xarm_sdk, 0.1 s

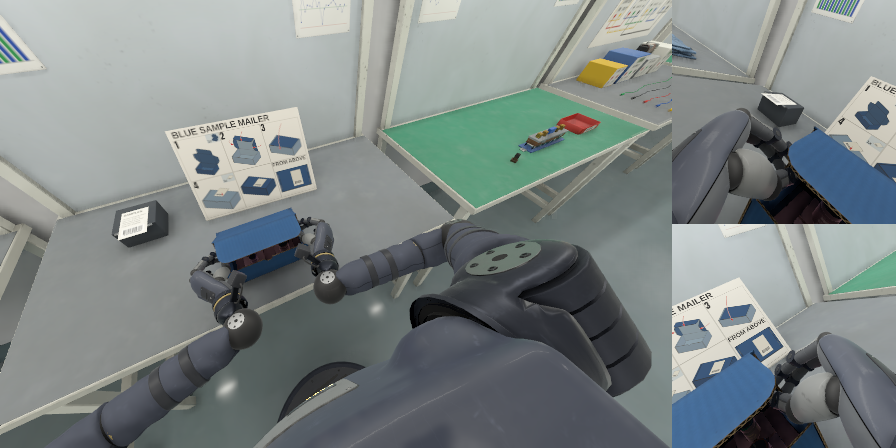R 498 -179 909, 87 27 -41, 38 -90 21, 2, tips 18 37 125, 25 57 126, 7 52 125, -10 43 56, -22 42 51. L 527 43 910, 82 -42 -40, -53 -82 -23, 0, tips 16 -38 124, 24 -55 126, 6 -50 124, -11 -43 56, -22 -42 51. Base. Camera 112 -42 1420, 52 -35 -78, -56 -83 0
right.set_servo_cartesian([498.2, -179.4, 908.9, 153.2, -62.3, 47.0])
right.set_gripper_position(15)
right.move_thumb(17.7, 37.5, 124.9)
right.move_index(24.5, 56.8, 126.0)
right.move_middle(6.6, 51.5, 124.9)
right.move_ring(-9.8, 43.1, 55.6)
right.move_little(-21.7, 41.5, 51.1)
left.set_servo_cartesian([526.8, 43.1, 909.6, -150.3, -62.6, -59.6])
left.set_gripper_position(0)
left.move_thumb(16.5, -38.4, 124.5)
left.move_index(24.0, -55.0, 125.8)
left.move_middle(5.9, -50.3, 123.7)
left.move_ring(-10.5, -43.3, 55.5)
left.move_little(-22.2, -41.9, 50.5)
base.move(0.0, 0.0, 0.0)

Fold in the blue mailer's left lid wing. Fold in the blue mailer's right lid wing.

right.set_servo_cartesian([498.4, -178.3, 905.7, 161.8, -59.7, 48.4])
right.set_gripper_position(40)
right.move_thumb(17.7, 36.5, 124.9)
right.move_index(24.5, 59.7, 126.0)
right.move_middle(6.6, 54.5, 124.9)
right.move_ring(-9.9, 43.3, 55.4)
right.move_little(-21.0, 40.7, 51.9)
left.set_servo_cartesian([527.8, 41.4, 906.4, -151.0, -61.7, -59.6])
left.move_thumb(11.5, -52.3, 118.5)
left.move_index(22.0, -44.1, 121.8)
left.move_middle(5.9, -52.3, 124.7)
left.move_ring(-10.7, -43.6, 55.4)
left.move_little(-21.7, -41.9, 50.4)
